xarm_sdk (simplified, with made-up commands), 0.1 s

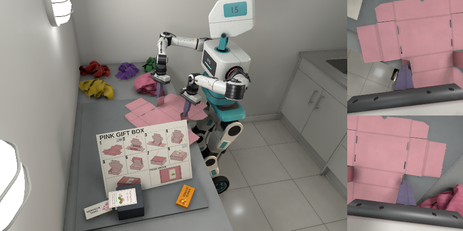R 463 -17 960, 9 12 -99, 49 -87 -7, 0. L 347 190 955, 13 -3 -99, 49 -87 9, 0. Base. Camera 807 1329 1932, -25 -74 -63, -96 28 6
right.set_servo_cartesian([463.1, -17.0, 959.8, -176.2, -7.9, 29.1])
right.set_gripper_position(0)
left.set_servo_cartesian([346.6, 190.4, 955.4, 174.9, -5.8, 30.0])
left.set_gripper_position(0)
base.move(0.0, 0.0, 0.0)

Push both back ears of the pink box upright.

right.set_servo_cartesian([451.2, 4.2, 948.7, -173.2, -7.9, 28.7])
left.set_servo_cartesian([354.7, 176.0, 942.3, 172.3, -5.7, 30.3])
